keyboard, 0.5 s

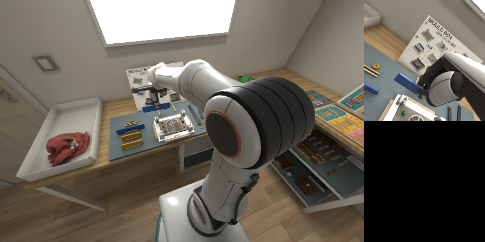R -154 498 597, -3 100 4, -33 -5 94, 0, tips 21 55 177, 33 77 178, 9 76 178, -14 60 80, -31 59 72. Base. Camera 669, 0 74 68, 100 0 0

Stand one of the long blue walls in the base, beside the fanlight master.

> d69 f40 w10
